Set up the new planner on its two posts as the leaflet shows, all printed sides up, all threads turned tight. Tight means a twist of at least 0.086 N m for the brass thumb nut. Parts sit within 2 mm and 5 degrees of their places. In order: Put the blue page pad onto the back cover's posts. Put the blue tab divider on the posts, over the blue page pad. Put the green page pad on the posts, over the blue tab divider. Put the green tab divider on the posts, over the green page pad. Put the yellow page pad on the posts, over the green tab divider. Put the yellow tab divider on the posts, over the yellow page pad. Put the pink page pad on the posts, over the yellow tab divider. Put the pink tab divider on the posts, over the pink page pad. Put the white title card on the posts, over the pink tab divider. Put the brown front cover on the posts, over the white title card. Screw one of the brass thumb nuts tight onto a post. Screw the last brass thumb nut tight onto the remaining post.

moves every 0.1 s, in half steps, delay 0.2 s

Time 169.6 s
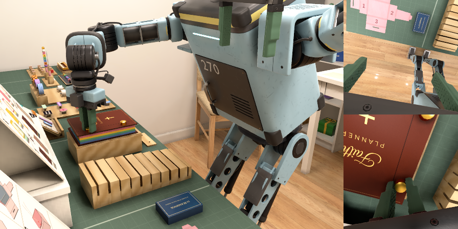C522 R438605469500600500565500424018e438549546 L534532397501600501452499587110e607497385

R500500500500620500500
R500500500500620500500
R500500500502618501500
R500500500502618501500
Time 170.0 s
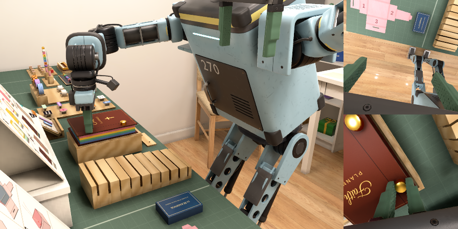C522 R438605469500600500493500400018e439551546 L534532397501600501452499587110e607497385

R500500500500620500500
R500500500500620500500
R500500500500620500500
R500500500500620500500e500502500
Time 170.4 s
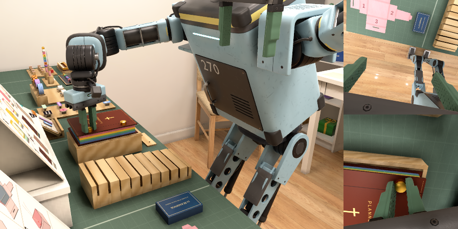C522 R438605468500600500419500442018e439553545 L534532397501600501452499587110e607497385

R500500500500618500500
R500500500502618501500
R502498501502620501500
R502498501500620500500
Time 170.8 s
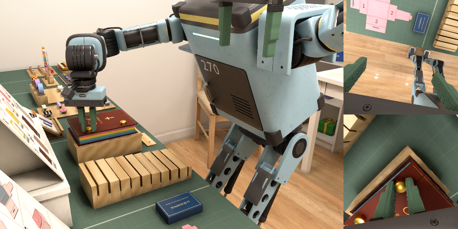C522 R438605468500600500407500536018e439554545 L534532397501600501452499587110e607497385

R502500501500620500500
R499498502502618501500
R500498500502618501500
R500498500502620501500
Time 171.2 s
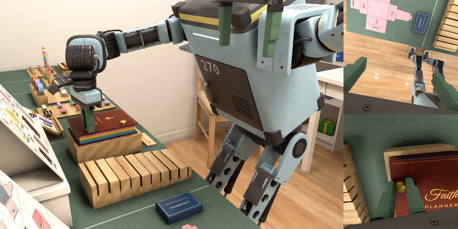C522 R438605468500600500459500591018e440557545 L534532397501600501452499587110e607497385

R502498501502620501500
R500498500502620501500
R500498500500620500500
R500498500500606500500
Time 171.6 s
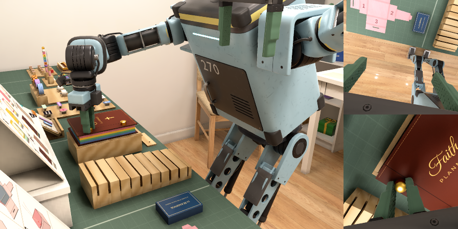C522 R438605469500600500544500590018e441560545 L534532397501600501452499587110e607497385

R500498500500582500500
R500498500500552500511
R500498500500524500500
hold
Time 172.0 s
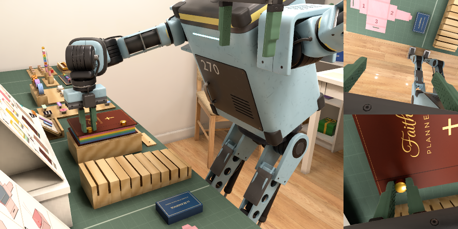C522 R438605469500600500593500538024e441562544 L534532397501600501452499587110e607497385

hold
R500502500500486500500
R500502500500462500500
R500500500500434500500
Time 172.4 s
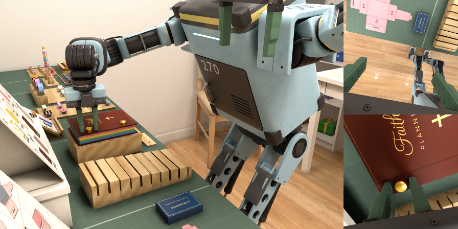C522 R438605469500600500592500538029e441562544 L534532397501600501452499587110e607497385

R500498500500404500500
R500500500500388500500
R502500501500382500500
R500500500500380500500
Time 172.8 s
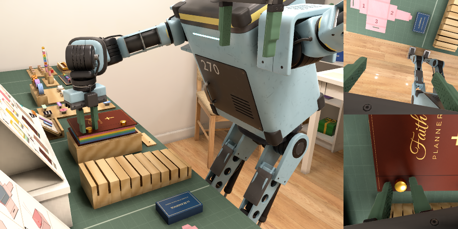C522 R438605469500600500551500586029e441560545 L534532397501600501452499587110e607497385

R500500500500380500500
R500500500500382500500
R500500500500382500500
R500500500501380498500
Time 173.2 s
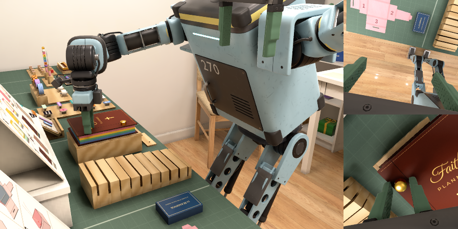C522 R438605469500600501476499597029e440557545 L534532397501600501452499587110e607497385

R500500500501380498500
R500498500498380499500
R500500500498380499500
R500500500500380500500
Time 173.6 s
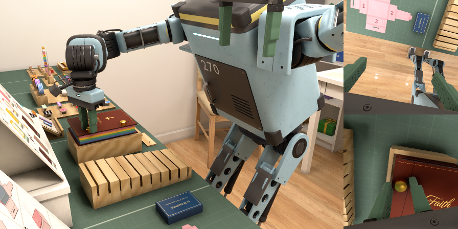C522 R438605469500600501410500543029e439554545 L534532397501600501452499587110e607497385

R500500500500382500500
R500500500500382500500
R500500500500380500500
R500500500501380498500
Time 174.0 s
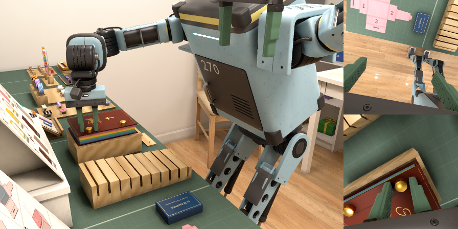C522 R438605469500600500414500448029e439552545 L534532397501600501452499587110e607497385

R500500500501380498500
R500500500498380499500
R500500500498382499500
R500500500500382500500
